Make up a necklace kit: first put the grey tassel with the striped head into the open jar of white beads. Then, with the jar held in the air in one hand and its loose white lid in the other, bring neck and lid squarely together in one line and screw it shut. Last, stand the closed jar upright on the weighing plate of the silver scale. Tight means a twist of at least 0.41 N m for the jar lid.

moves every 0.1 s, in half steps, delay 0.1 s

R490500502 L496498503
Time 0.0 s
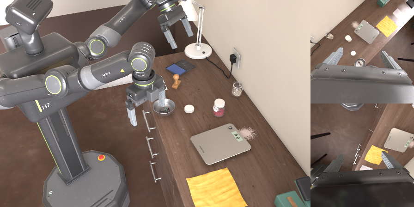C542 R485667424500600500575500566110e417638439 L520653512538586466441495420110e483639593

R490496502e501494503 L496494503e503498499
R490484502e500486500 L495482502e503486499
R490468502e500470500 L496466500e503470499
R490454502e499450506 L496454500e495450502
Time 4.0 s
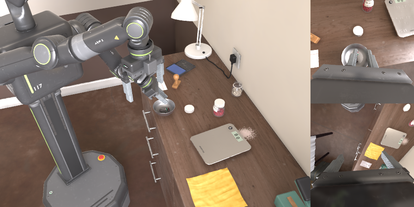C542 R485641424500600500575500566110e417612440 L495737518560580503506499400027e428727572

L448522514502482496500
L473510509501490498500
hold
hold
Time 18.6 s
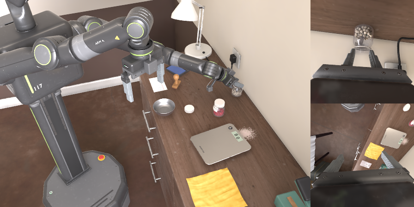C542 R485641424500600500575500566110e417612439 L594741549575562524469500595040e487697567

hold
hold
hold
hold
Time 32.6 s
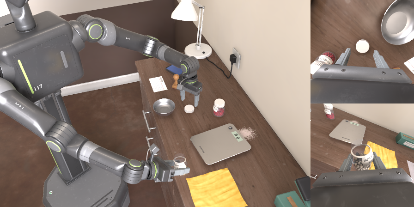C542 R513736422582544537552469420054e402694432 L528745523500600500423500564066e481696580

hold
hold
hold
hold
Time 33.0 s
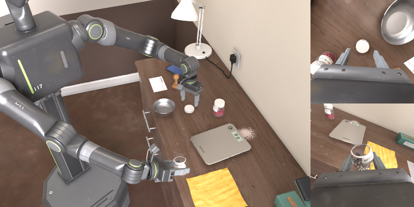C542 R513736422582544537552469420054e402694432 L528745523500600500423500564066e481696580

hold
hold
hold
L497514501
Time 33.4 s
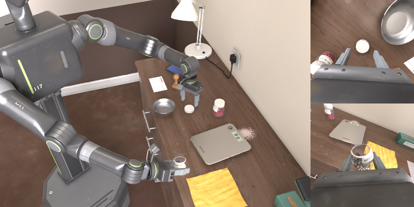C542 R513736422582544537552469420054e402694432 L528745523500600500423500564066e481696580

L497534501500500500494
L495540502
L495534502
L496530500
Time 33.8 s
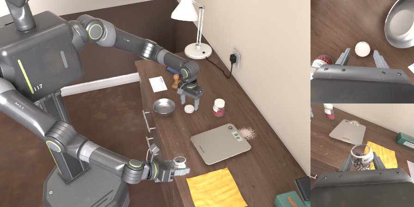C542 R513736422582544537552469420054e402694432 L528753523500600500423500564062e478701577

L497524501
L496512503
hold
hold
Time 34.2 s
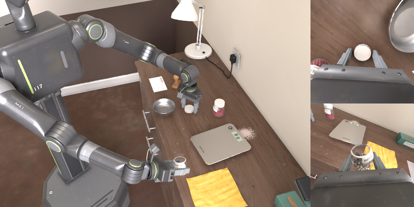C542 R513736422582544537552469420054e402694432 L528757523500600500423500564060e476703576

L497496501501500498480
hold
hold
hold
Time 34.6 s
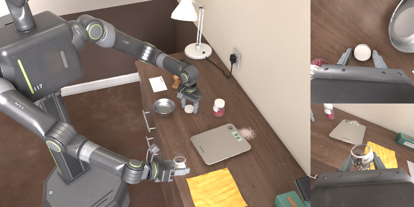C542 R513736422582544537552469420054e402694432 L528757523500600500423500564046e476703576

hold
hold
hold
hold
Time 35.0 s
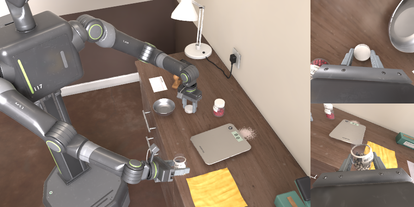C542 R513736422582544537552469420054e402694432 L528757523500600500423500564046e476703576

L496496500500500500490
hold
hold
hold
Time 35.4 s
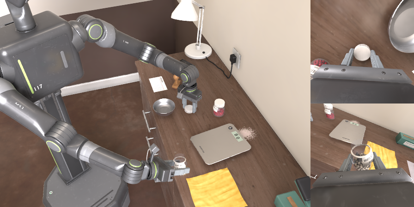C542 R513736422582544537552469420054e402694432 L528757523500600500423500564046e476703576

hold
L498474499497498496500
L498448495493496492500
L498420486488494483500
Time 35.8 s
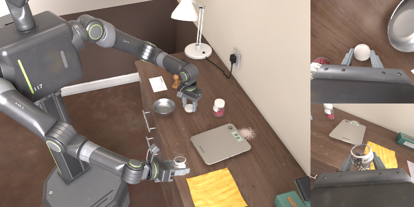C542 R513736422582544537552469420054e402694432 L528750521505600497422506562046e477700579

L498402472483490476500
L495402453475486469500
L491414428471484465500
L488434409471484465500
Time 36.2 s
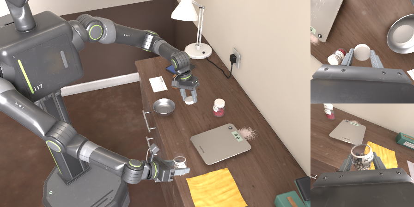C542 R513736422582544537552469420054e402694432 L527732511526595483420531552046e480691585

L485452396472486470500
L483464391473488473500
L482470390473488473500
L482472390471488472500
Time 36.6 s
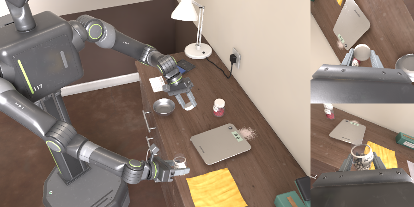C542 R513736422582544537552469420054e402694432 L525724488547582468425556535046e474710567

L479472391471488477500
L473476394479486503500
L468482394487484534500
L468484394491484549500
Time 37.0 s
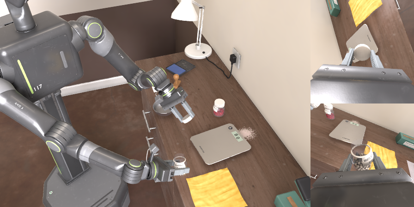C542 R513736422582544537552469420054e402694432 L519719461546580462418555515046e467721537

L464480394494484553500
L462478398495484554500
L461476400498482553500
L465484410501482547500
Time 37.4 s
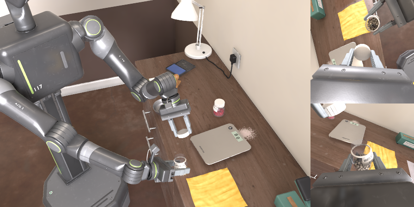C542 R513736422582544537552469420054e402694432 L513716440520591463403522503046e473711510

L469492424503484539500
L480504447501490525500
L489514468499496511500
L495520484
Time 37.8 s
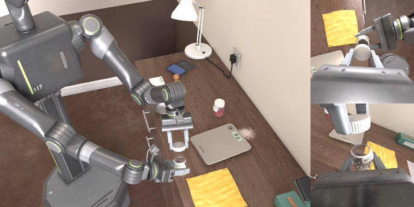C542 R513736422582544537552469420054e402694432 L509717427503594466400502496046e474704499

L496518491
L496510496
L498502499
hold
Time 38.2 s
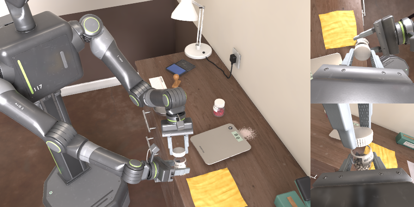C542 R513736422582544537552469420054e402694432 L509720426503594465400502496046e472705498

L496496503
hold
hold
hold
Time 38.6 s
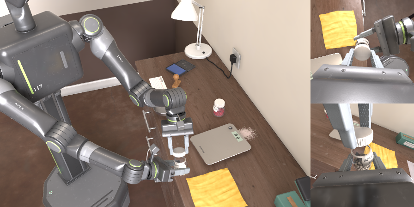C542 R513736422582544537552469420054e402694432 L509720426503594465400502496046e472705499

hold
hold
hold
hold
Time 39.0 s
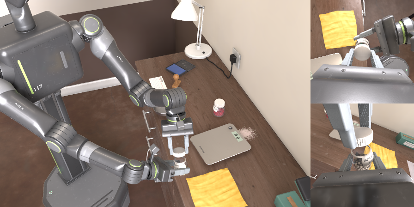C542 R513736422582544537552469420054e402694432 L509720426503594465400502496046e472705499

hold
hold
L497502501502500501500
L498508499504500502500
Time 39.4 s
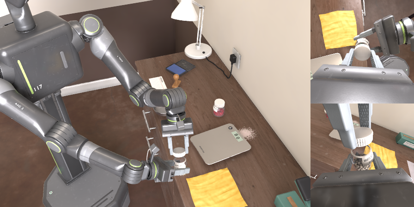C542 R513736422582544537552469420054e402694432 L509721426503594466400501496046e472705498

L497510496
L496510496
L495510497
L496508498
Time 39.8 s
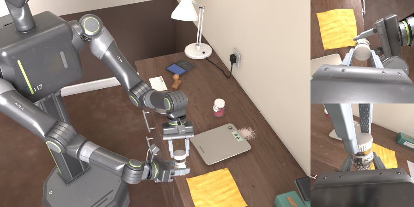C542 R513736422582544537552469420054e402694432 L509724425502594467400501496046e472705498

L497508496
L497508496
L496506498501500498500
L497502501
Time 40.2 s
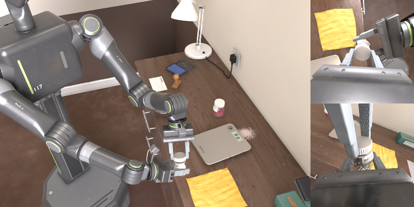C542 R513737422582544537552470420054e402694432 L509725424502594467400500496046e471705497

hold
hold
hold
hold
